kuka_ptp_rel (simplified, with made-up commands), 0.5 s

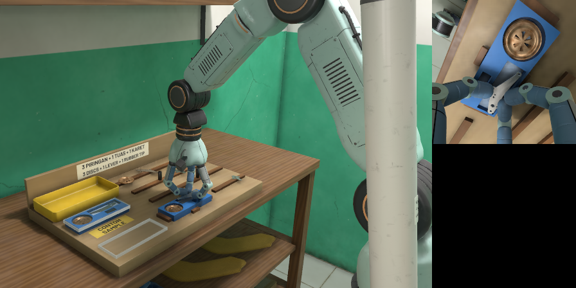R joints 1 17 108 1 44 -4, 438 -8 46, 0 1 -100, 100 3 0, 11, tips 0 -23 133, 7 6 132, -7 5 133. Torso joints 164. Base. Camera -170 662 515, 58 -74 -35, -78 -63 3

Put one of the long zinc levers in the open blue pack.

GRIP(40.2)
SET_thumb({thumb_x 0.0, thumb_y -10.5, thumb_z 1.5})
SET_index({index_x 20.2, index_y 11.6, index_z 1.6})
SET_middle({middle_x -21.1, middle_y 12.4, middle_z 3.0})
